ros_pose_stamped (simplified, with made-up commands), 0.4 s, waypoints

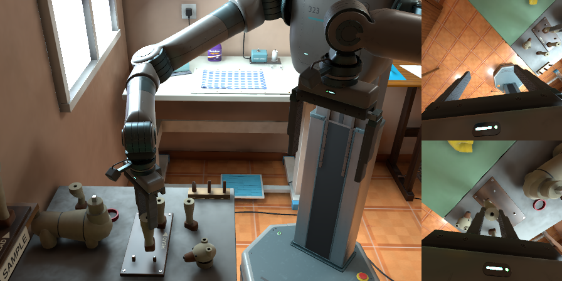R 697 -186 138, -1 -1 -100, -23 -97 1, 39. L 597 232 457, 0 0 -100, 0 -100 0, 128. Base. Camera 1258 498 920, -66 -54 -52, -64 77 0
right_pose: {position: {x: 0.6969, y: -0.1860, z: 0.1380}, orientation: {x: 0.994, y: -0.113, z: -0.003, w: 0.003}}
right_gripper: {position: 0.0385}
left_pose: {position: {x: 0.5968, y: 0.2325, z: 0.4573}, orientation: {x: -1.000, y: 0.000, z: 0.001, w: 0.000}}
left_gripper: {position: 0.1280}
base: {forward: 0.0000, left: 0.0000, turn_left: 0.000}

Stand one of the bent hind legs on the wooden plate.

right_pose: {position: {x: 0.6995, y: -0.1666, z: 0.1288}, orientation: {x: 0.983, y: -0.184, z: 0.003, w: 0.003}}
right_gripper: {position: 0.0287}
left_pose: {position: {x: 0.5967, y: 0.2326, z: 0.4573}, orientation: {x: -1.000, y: 0.000, z: 0.001, w: 0.000}}
base: {forward: 0.0001, left: 0.0000, turn_left: 0.000}
